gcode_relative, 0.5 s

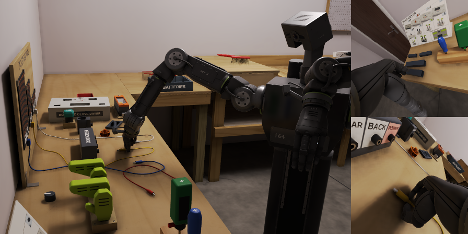R 145 -702 -1, 0 0 -100, -72 -70 0, 7, tips 15 26 91, 15 53 91, 5 37 63, -8 34 56, -18 33 50. L 542 52 303, 0 0 -100, -100 0 0, 81, tips 13 10 103, 18 -89 104, 3 -90 105, -11 -90 102, -24 -88 86. Base. Camera 1342 124 628, -85 -42 -31, -45 89 3

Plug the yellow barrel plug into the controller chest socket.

T1 G91 G1 X-1.6 Y1.0 Z-0.1 A0.0 B0.0 C0.0 S0.0
T1 M100 (thumb) -0.5 5.2 0.0
T1 M100 (index) 0.6 -7.3 0.3
